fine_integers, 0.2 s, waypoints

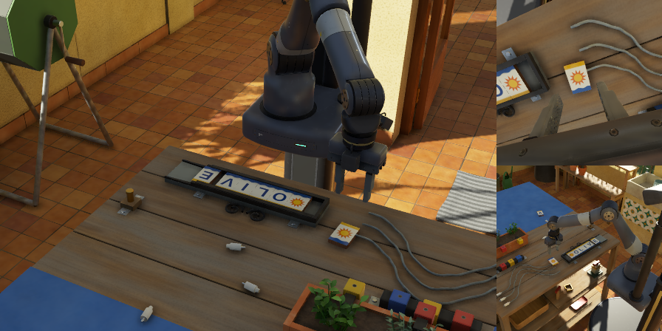R 499 329 120, 1 1 -100, 9 100 1, 51. Base. Camera 1648 624 962, -75 -35 -56, -43 90 0
49923,32927,11964,1423,31302,130,5122,0,0,0

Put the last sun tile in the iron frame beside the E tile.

49992,32903,11678,1422,31302,124,6522,4,8,-1
